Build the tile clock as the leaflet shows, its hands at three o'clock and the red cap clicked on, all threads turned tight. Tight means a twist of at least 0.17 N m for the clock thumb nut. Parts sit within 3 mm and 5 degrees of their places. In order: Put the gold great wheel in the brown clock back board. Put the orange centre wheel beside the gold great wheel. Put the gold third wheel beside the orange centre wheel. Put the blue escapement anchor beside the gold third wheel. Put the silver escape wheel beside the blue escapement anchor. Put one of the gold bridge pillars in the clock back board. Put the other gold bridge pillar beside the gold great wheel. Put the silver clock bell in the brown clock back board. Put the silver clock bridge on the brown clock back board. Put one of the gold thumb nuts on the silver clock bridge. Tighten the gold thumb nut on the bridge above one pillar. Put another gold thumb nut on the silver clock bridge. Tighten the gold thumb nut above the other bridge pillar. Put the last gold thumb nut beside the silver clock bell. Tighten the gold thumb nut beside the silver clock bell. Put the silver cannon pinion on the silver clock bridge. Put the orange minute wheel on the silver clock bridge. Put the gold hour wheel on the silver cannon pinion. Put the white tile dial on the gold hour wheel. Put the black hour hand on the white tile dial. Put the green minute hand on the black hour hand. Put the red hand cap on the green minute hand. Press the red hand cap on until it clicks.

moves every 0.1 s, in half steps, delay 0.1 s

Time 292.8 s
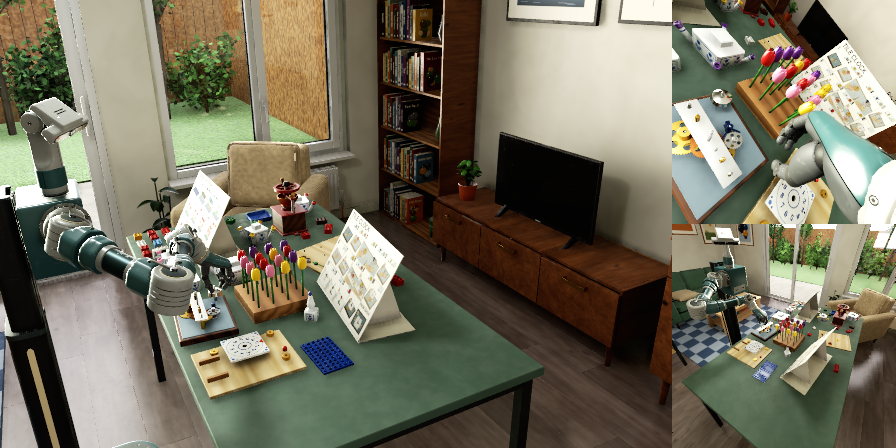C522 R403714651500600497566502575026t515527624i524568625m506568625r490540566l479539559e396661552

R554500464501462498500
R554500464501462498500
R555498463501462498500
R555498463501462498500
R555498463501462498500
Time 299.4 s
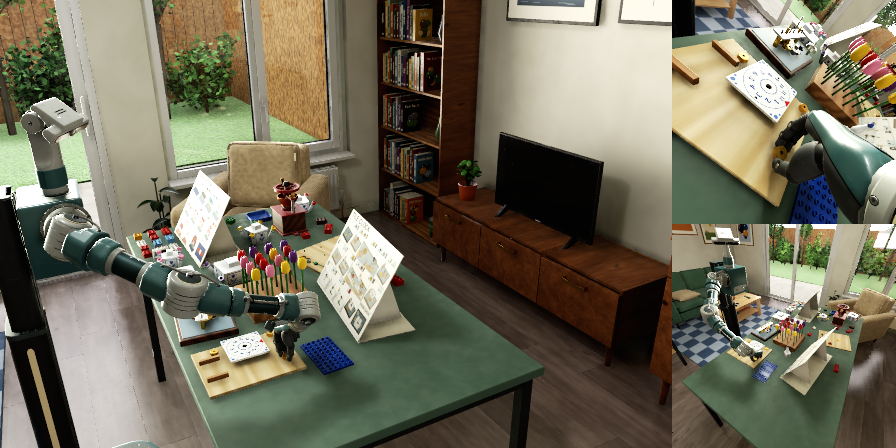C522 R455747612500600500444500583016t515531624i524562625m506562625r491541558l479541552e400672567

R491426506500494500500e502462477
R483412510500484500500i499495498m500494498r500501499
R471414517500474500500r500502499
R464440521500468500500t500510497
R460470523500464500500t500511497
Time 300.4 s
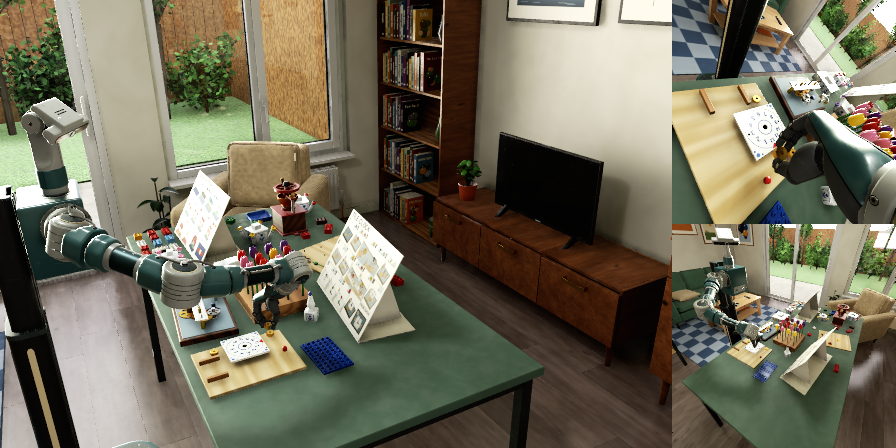C522 R442726619500600500413500550016t515531624i523562625m506562625r490543556l478542551e401662563

R457500524500462500500e507496517
R458498522500462500500e506498516
R458498522500460500500e506502519
R458498522500460500500e508502523
R457498524499462502500
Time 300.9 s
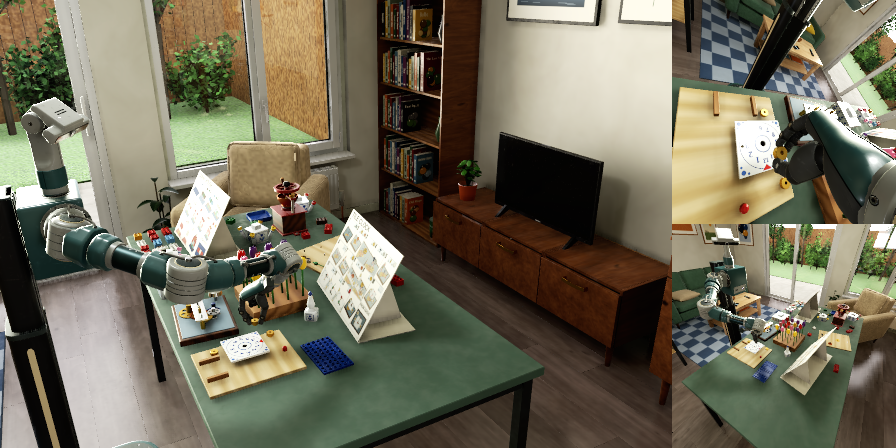C522 R431726625501600500401501517016t515531624i523562625m506562625r490543556l478542551e403662567

R457498524499462502500
R457498524500462500500
R458498522500462500500
R460500523502462501500
R460500523502462501500
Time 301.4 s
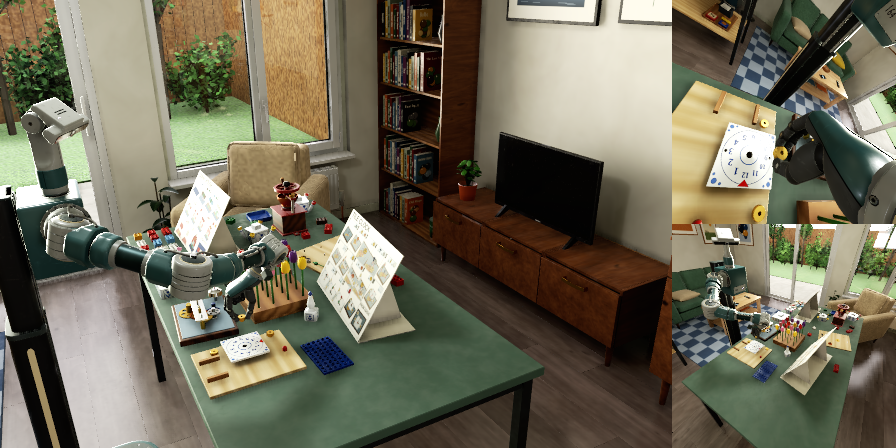C522 R421726631500600500402500482016t515531624i523562625m506562625r490543556l478542551e405662572

R457500524500462500500
R457498524500462500500e506498526
R458498522500462500500e510484531
R458498522500462500500e512474532
R460498523500460500500e509484536
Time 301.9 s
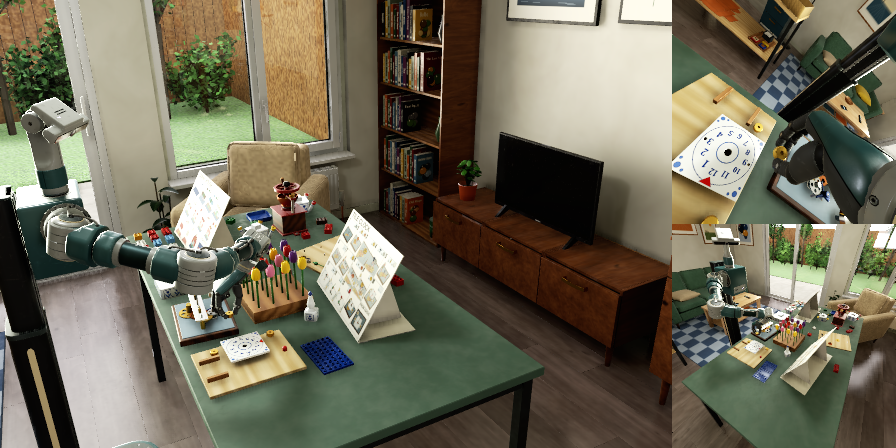C522 R411726637500600500413500450016t515531624i523562625m506562625r490543556l478542551e406662578

R460498523500460500500e508482537
R458498522500462500500e508478537
R458498522500462500500
R458498522500462500500e505488542
R458498522500462500500e505478542
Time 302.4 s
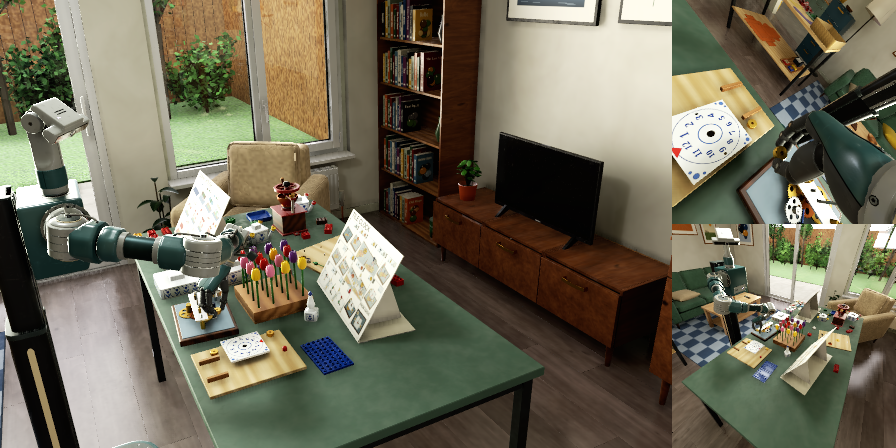C522 R401726642500600500436500423016t515531624i523562625m506562625r490543556l478542551e408657588

R460498523500462500500e503480548
R457500524500462500500e501490544
R460500523500462500500e500484546
R462502520500466500500e499478543
R469504517500472500500e497488539
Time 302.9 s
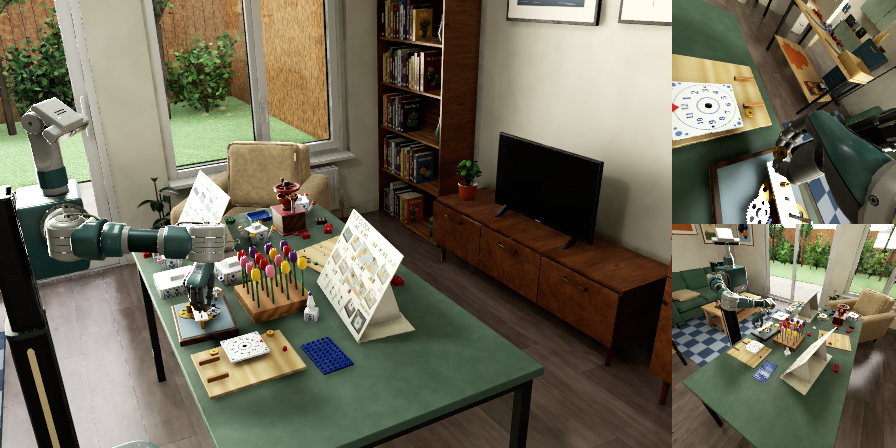C522 R391726648500600500466500406016t515531624i523562625m506562625r490543556l478542551e409653600

R479514510500482500500e497500525
R489520505500492500500e497512515
R496514502
hold
R497500500
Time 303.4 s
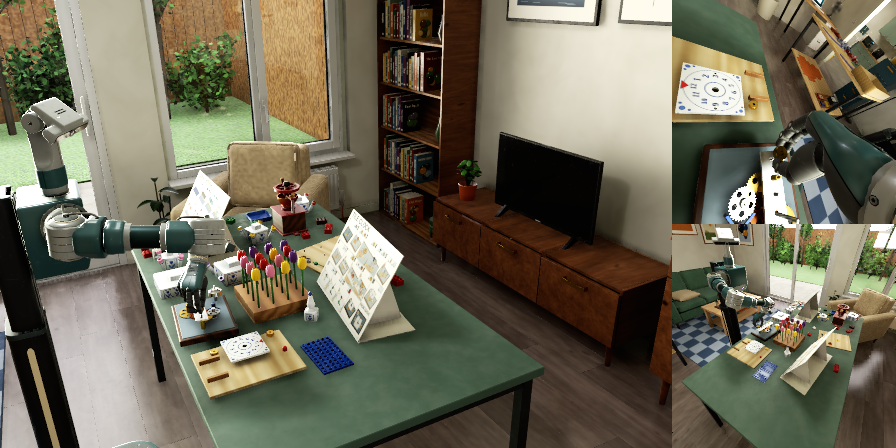C522 R386730651500600500480500402016t515531624i523562625m506562625r490543556l478542551e409652606

R497500500500500500500i500496499m500494497
hold
hold
hold
hold
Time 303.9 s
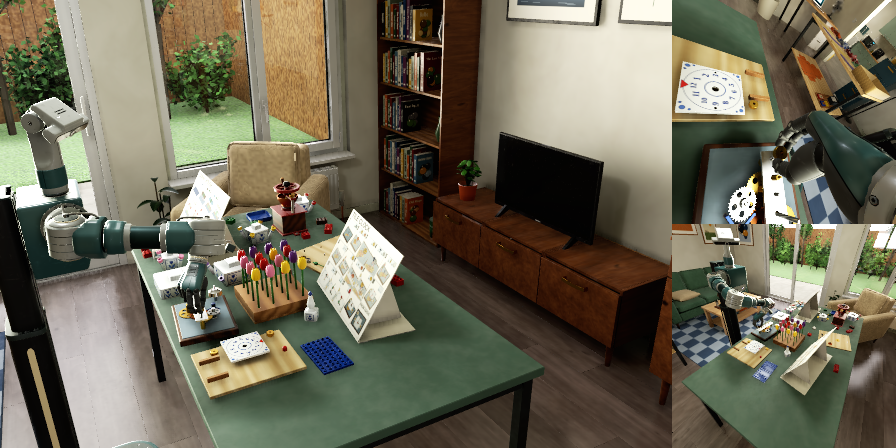C522 R386730651500600500480500402016t515532624i524562625m506562625r490543556l478542551e409652606

R497506505
R497514508
R497518505
R497516500
R497510500
hold
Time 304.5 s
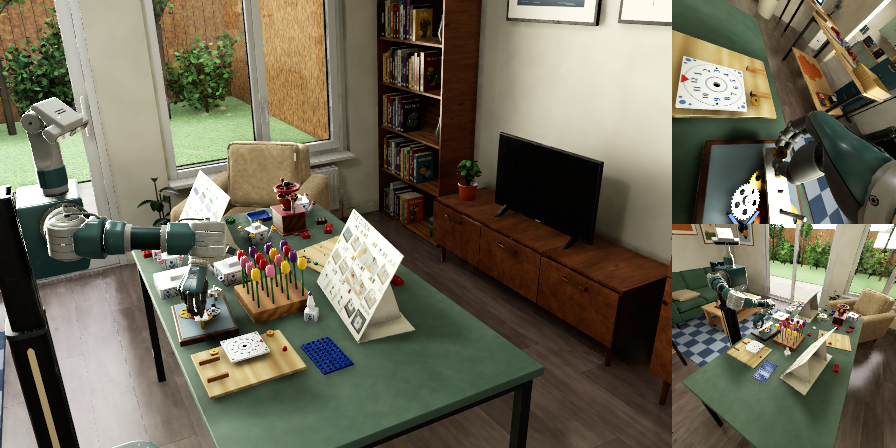C522 R386733651500600500480500402016t515531624i524562625m506562625r490543556l478542551e408654607

hold
hold
R498504499
R498506499
R497506500
